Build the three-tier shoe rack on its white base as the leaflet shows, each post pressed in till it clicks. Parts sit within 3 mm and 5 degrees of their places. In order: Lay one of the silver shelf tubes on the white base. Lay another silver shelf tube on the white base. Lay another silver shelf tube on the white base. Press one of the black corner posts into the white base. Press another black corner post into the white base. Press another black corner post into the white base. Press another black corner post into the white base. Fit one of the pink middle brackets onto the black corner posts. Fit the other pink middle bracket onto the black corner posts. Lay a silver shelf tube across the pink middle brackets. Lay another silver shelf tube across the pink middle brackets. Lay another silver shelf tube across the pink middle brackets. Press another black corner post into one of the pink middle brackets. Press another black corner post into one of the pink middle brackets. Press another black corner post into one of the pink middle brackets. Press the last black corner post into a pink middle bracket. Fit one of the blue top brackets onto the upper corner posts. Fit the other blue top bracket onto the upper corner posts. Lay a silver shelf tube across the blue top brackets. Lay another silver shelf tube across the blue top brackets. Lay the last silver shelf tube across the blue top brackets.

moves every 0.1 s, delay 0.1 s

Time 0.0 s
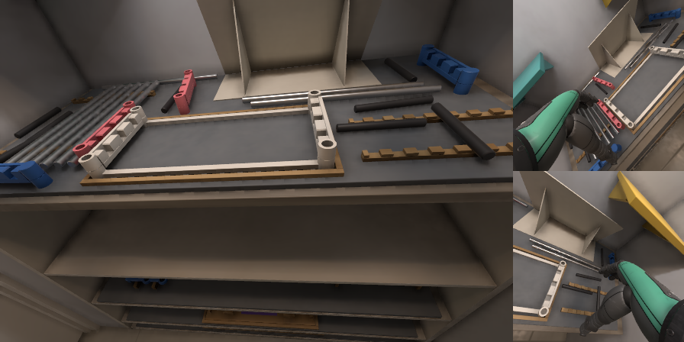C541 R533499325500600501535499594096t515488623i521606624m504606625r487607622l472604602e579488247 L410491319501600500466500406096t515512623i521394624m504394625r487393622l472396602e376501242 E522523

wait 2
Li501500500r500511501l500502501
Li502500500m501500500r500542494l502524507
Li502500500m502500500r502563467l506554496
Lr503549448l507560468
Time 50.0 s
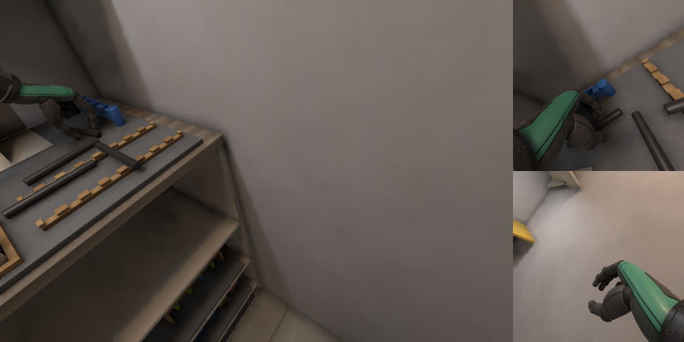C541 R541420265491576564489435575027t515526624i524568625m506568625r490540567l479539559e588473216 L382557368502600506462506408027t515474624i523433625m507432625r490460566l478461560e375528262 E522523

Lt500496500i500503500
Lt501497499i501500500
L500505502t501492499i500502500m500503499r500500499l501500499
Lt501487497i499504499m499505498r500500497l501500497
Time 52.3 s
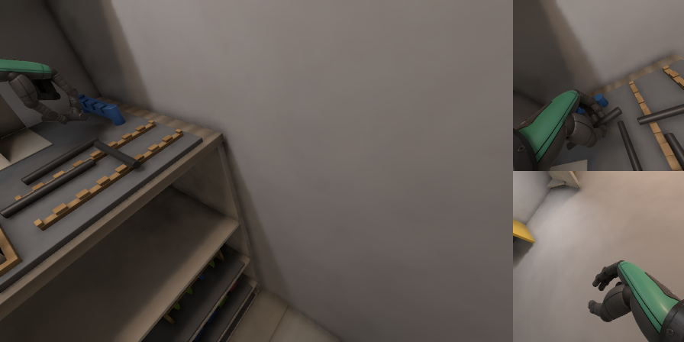C541 R541419265491576564489435575027t515526624i524568625m506568625r490540567l479539559e587473216 L391541355512599504464508407011t515465623i524439624m506440624r490458556l478458551e373526256 E522523

L532486452497500490500
L534484453498500491500
L535481455498500491500
L536475459499500492500e498504477
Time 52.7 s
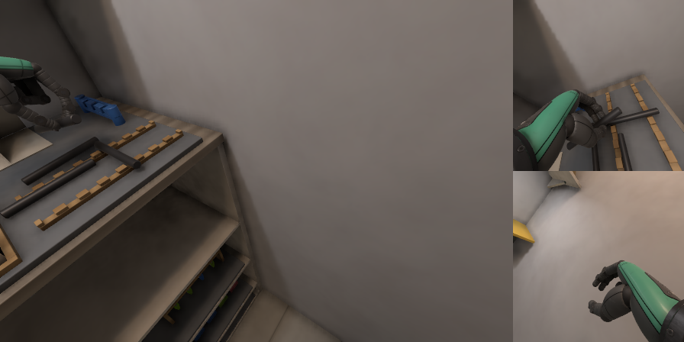C541 R541419265491576564489435576027t515526624i524568625m506568625r490540567l479539559e587473216 L403536338523597502465510407011t515465623i524439624m506440624r490458556l478458551e370525239 E522523

L537470465499499492500
L539465472500499493500
L540464477499500493500
L541463480498500492500
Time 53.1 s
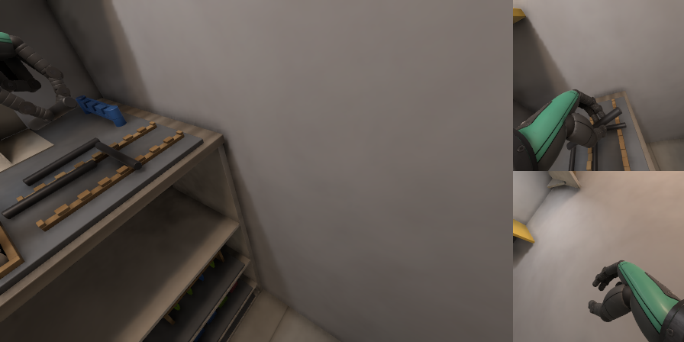C541 R541420265491576564489435575027t515526624i524568625m506568625r490540567l479539559e588473216 L421523323534594502467514406011t515465623i524439624m506440624r490458556l478458551e370526233 E522523

L542464480496500491500
L543466480494501490500
L544468479493501489500
L544469479492501488500
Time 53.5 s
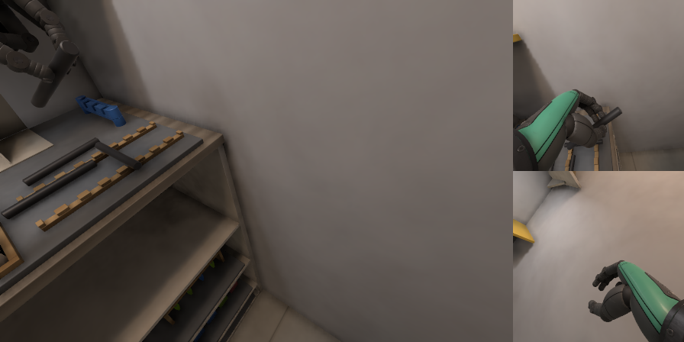C541 R541420265491576564489435575027t515526624i524568625m506568625r490540567l479539559e588473216 L439508315545589496468512406011t515465623i524439624m506440624r490458556l478458551e370525241 E522523

L544469479491502487500
L544470481491502487500
L543471482492501487500
L539474484494500488500
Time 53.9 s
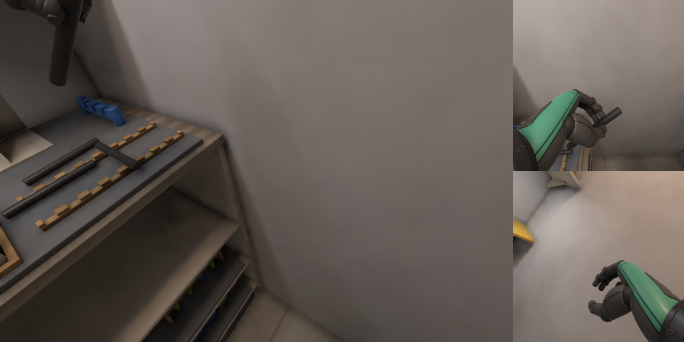C541 R541420265491576564489435575027t515526624i524568625m506568625r490540567l479539559e588473216 L458496307560579486468507405011t515465623i524439624m506440624r490458556l478458551e374524257 E522523

L532479487495500490500
L518487492497500493500
L507495497
Lt500488496i498507498m500508497r500499500
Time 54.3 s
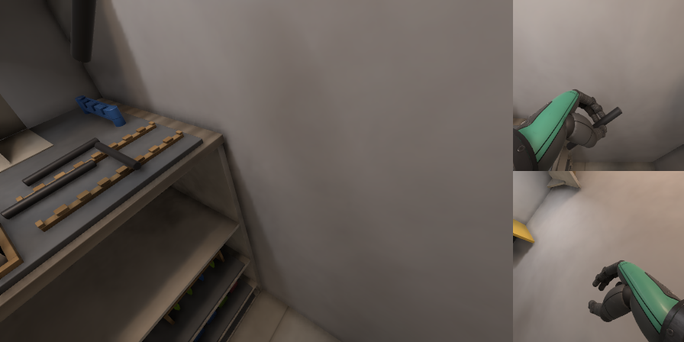C541 R541420266491576564489435576027t515526624i524568625m506568625r490540567l479539559e588473216 L469488302569570481469505405011t515465623i524439624m506440624r490458556l478458551e379525270 E522523

hold
hold
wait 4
R500498499 L499498500e499498498
R499493497 L499494499501500500500e499494498
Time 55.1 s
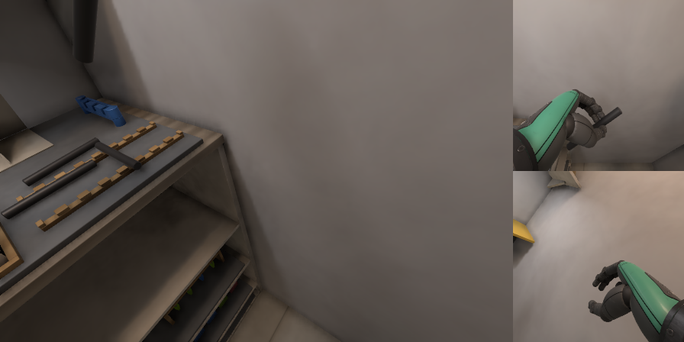C541 R541420265491576564489435575027t515526624i524568625m506568625r490540567l479539559e588473216 L469488303569570481469505405011t515466623i523439624m506440624r490457556l478458551e379525270 E522523

R498487496501500500500e499488496 L499487497e499488497
R498482495e500482494 L499481497e499482496
R499477496e500478493 L499476497e500477497
R500473497e497474493 L500473498501500500500e503476502
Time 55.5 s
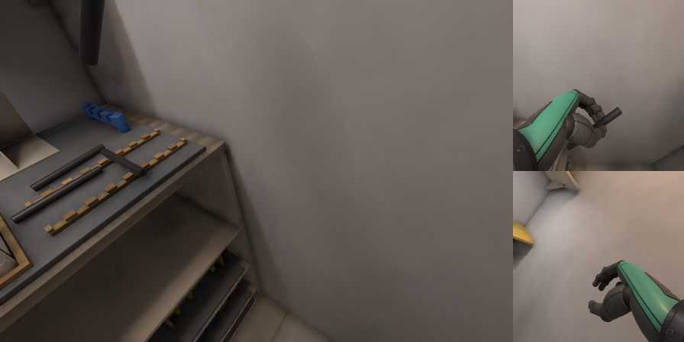C540 R541420266491576565489435575027t515526624i524568625m506568625r490540567l479539559e588474216 L469489304569570482469506405011t515466623i523439624m506440624r490457556l478458551e380526272 E522523

R500473499e497474494 L500473499e504477503
R500476500e499476494 L500475500e501476498
R500478501e501478494 L500478500e499476495
R500479500e501478494 L500479500e499476495
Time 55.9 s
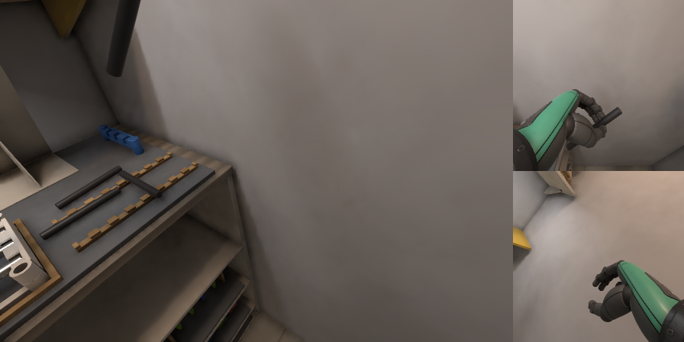C536 R543422271491576565489435575027t515526624i524568625m506568625r490540567l479539559e589477219 L472491310569570482468507406011t515466623i523439624m506440624r490457556l478458551e383529278 E522523

R500478500e501478494 L501478500e500476496
R500478500e500478494 L500477500e500476496
R500478500e500479494 L500478500e500477496
R500478501e500479495 L500479501e501478498
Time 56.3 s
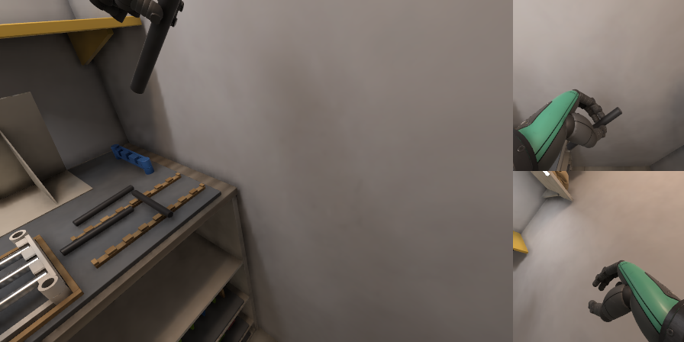C534 R545426276491576565490435575027t515526624i524568625m506568625r490540567l479539559e591480221 L474494315569570481468507406011t515466623i523439624m506440624r490457556l478458551e385532283 E522523

R500478501e500478495 L501478501e501477498
R501478501e500478495 L501477500e501477498
R501478501e500479495 L500478500e501477498
R501478501e500479496 L500479501e501478498
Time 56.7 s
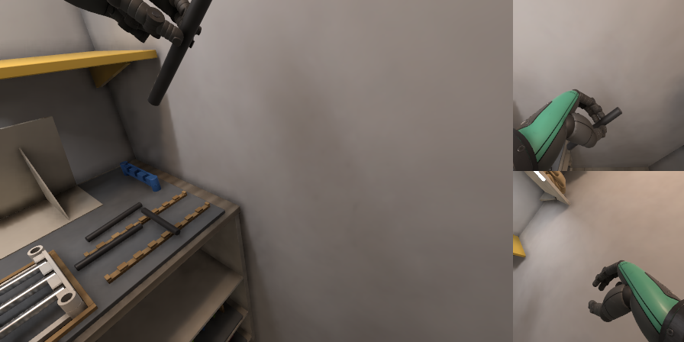C531 R547428281492576565490435575027t515526624i524568625m506568625r490540567l479539559e592482224 L476497320569570481467507406011t515466623i523439624m506440624r490457556l478458551e388534287 E522523

R501478501e499478496 L500478501e502478498
R501480502e500479496 L501479501e501478498
R501479502e499479496 L501479501t499488496i500506498e502479499
R501479502e499479497 L501479501499500500500e503480500
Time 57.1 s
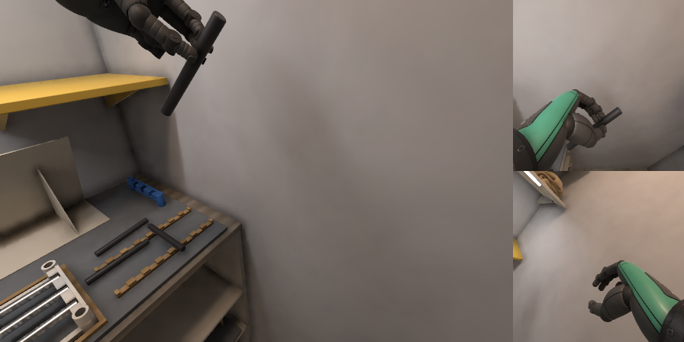C529 R549430286492576565490435575027t515526624i524568625m506568625r490540567l479539559e594484226 L478499325569570481467507406011t515466623i523439624m506440624r490457556l478458551e390536291 E522523

R501479501e499479497 L500479501e504480501
R500482502e501481498 L500482501e502482499
R501486502e504484497 L500487501e499483496
R501492502499500500500e503489499 L501492501e500490498
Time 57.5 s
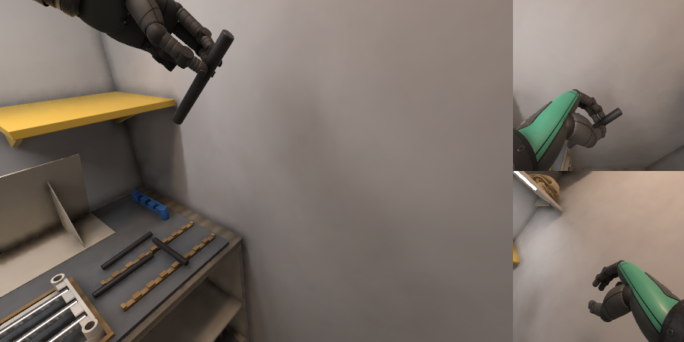C527 R551432290492576565490435575027t515526624i524568625m506568625r490540567l479539559e595486228 L480501329569570480467506406011t514466623i523440624m506440625r490457556l478458551e393539294 E522523

hold
hold
R500499501 L500500501t501488496
hold
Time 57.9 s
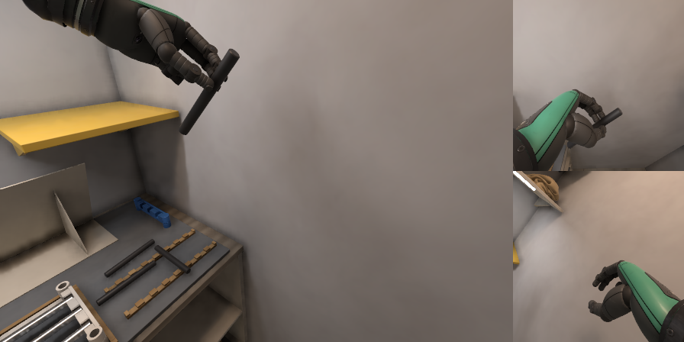C526 R552435292492577564490436576027t515526624i524568625m506568625r490540567l479539559e596488230 L480504331569570480467506406011t514466623i523440624m506440625r490457556l478458551e393541295 E522523

hold
hold
B499501505
B498505516
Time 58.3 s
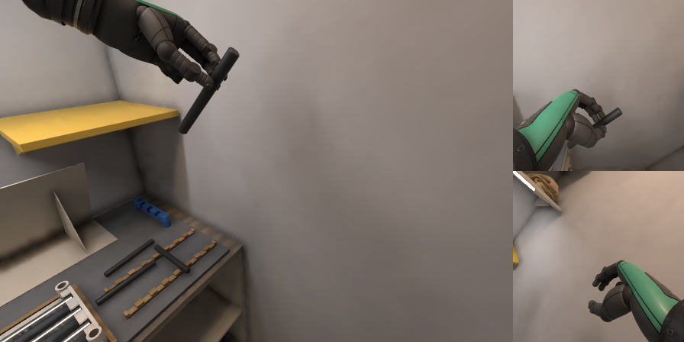C526 R552435292492577564490436576027t515526624i524568625m506568625r490540567l479539559e596488229 L480504331569570480467506406011t515466623i523440624m506440625r490457556l478458551e393541295 E522523

B495510532
L497499500500500500500 B493514546
B491518559
B489521568
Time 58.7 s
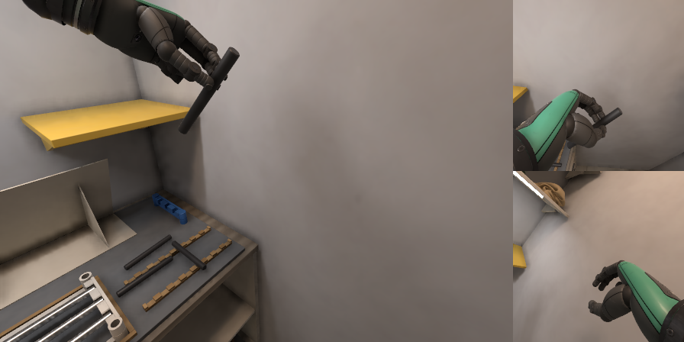C526 R552435292492577564490436576027t515526624i524568625m506568625r490540567l479539559e595488229 L480504331569570480467506406011t515466623i523440624m506440625r490457556l478458551e392541295 E522523

B488522575
B487522577
B488522577
L501499498 B488522573
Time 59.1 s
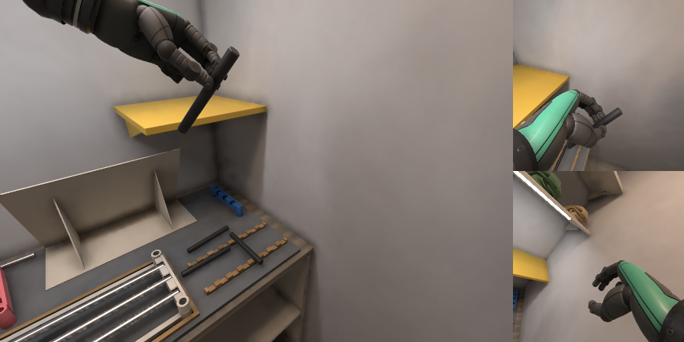C526 R552435292492577564490436576027t515526624i524568625m506568625r490540567l479539559e596488229 L480504331569570480467506406011t515466623i523440624m506440625r490457556l478458551e394541295 E522523

B490520566
B491517555
B494512542
B496508527
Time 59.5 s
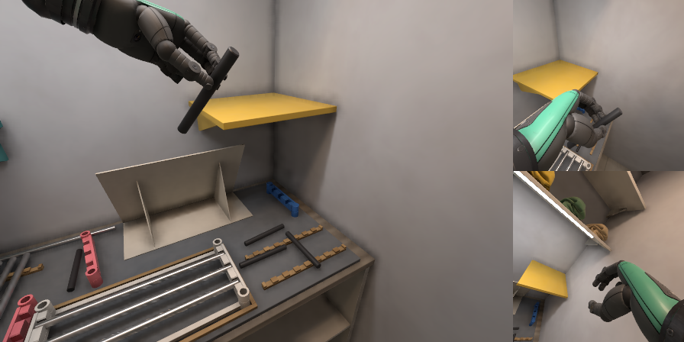C526 R552435292492577564490436576027t515526624i524568625m506568625r490540567l479539559e597488229 L480504331569570480467506406011t515466623i523440624m506440625r490457556l478458551e394541295 E522523

Lt501489497m499508496 B498503512
hold
hold
Lt502487496m500508496
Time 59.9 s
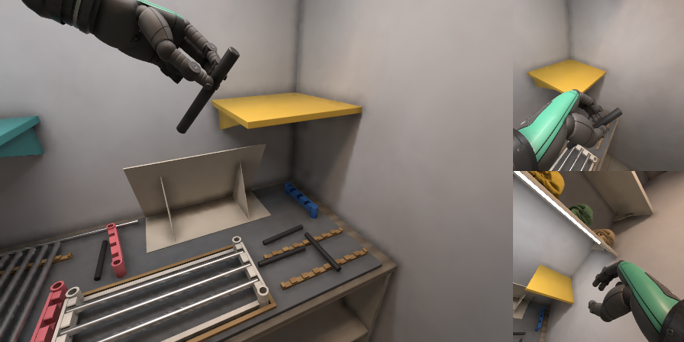C526 R552435292492577564490436576027t515526624i524568625m506568625r490540567l479539559e596488229 L480504331569570480467506406011t515466623i523440624m506441624r490457556l478458551e393541295 E522523

hold
hold
hold
hold
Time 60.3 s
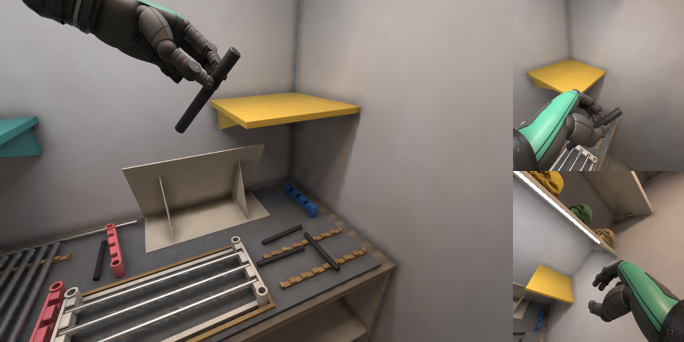C526 R552435292492577564490436576027t515526624i524568625m506568625r490540567l479539559e596488229 L480504331569570480467506406011t515466624i523440624m506441624r490457556l478458551e393541295 E522523

hold
hold
hold
L499512510498500496500
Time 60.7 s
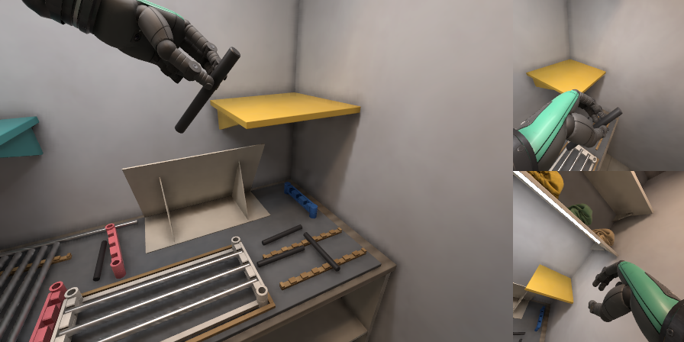C526 R552435292492577564490436576027t515526624i524568625m506568625r490540567l479539559e596488229 L480504331569570480467506406011t515466624i523440624m506441624r490457556l478458551e393541295 E522523

L499525521497500493500
L499537531496501493500
L499541534497501495500
L499545535497501495500
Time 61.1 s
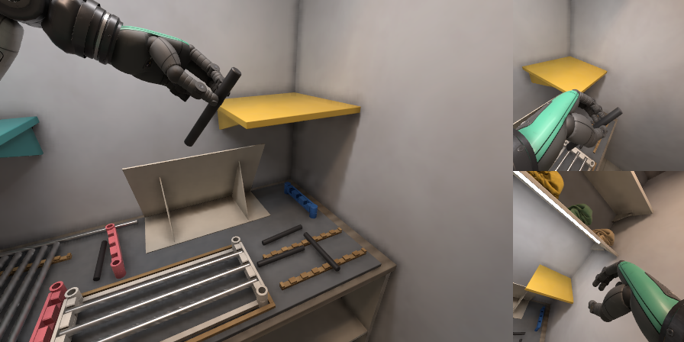C526 R552435292492576564490436576027t515526624i524568625m506568625r490540567l479539559e596488229 L480512338573564478467505406011t515466624i523440624m506441624r490457556l478458551e389544290 E522523

L499547534496501494500
L499548533495501492500t500487496m500507497
L498549532495500489500
L497551530495499487500
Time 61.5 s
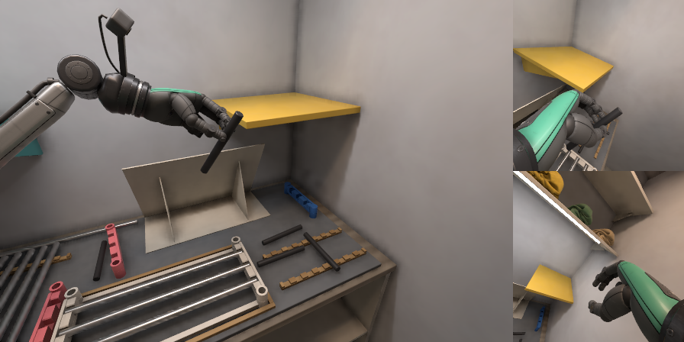C526 R552435292492577564490436576027t515526624i524568625m506568625r490540567l479539559e596488229 L480531352578556473466503406011t515466624i523440624m506441624r490457556l478458551e386550286 E522523

L496552528494498486500
L496553526494498486500
L496554525494498485500
L495554524494497485500
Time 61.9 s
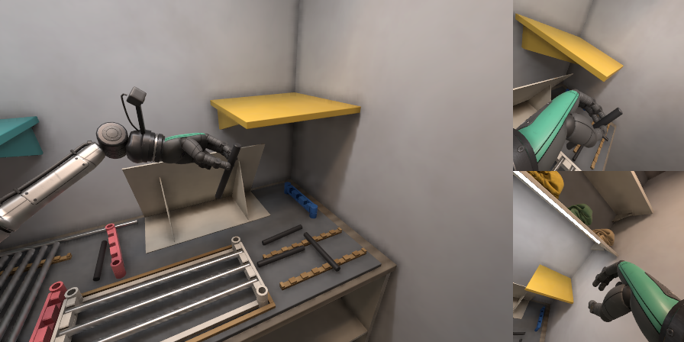C526 R552435292492577564490436576027t515526624i524568625m506568625r490540567l479539559e596488229 L478551363588538471468502405011t515466624i523440624m507441624r490457556l478458551e389563284 E522523

L495554523493496484500
L495554522494496484500
L496554520494497484500
L497548514495498487500e528527499
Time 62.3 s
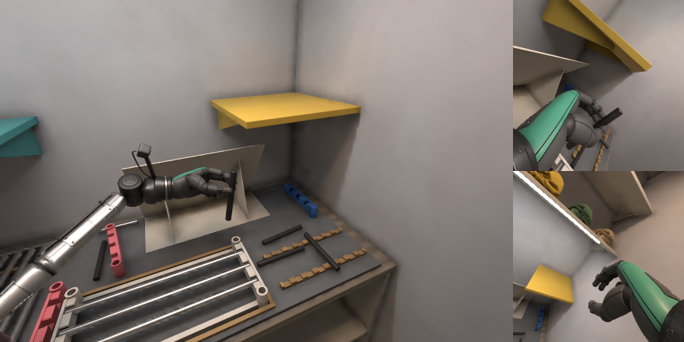C526 R552435292492577564490436576027t515526624i524568625m506568625r490540567l479539559e596488229 L476570372595518473472500404011t515466624i523440624m507441624r490457556l478458551e400581283 E522523

L499539508496499491500
L500522504498499495500
L500508501
hold
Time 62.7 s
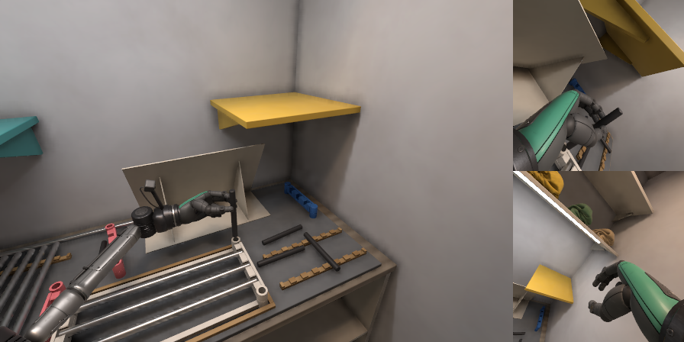C526 R552435292492577564490436576027t515526624i524568625m506568625r490540567l479539559e596488229 L475589377597499475475499403011t515466624i523440624m507441624r490457556l478458551e409590283 E522523

hold
hold
hold
L500501500501500500500
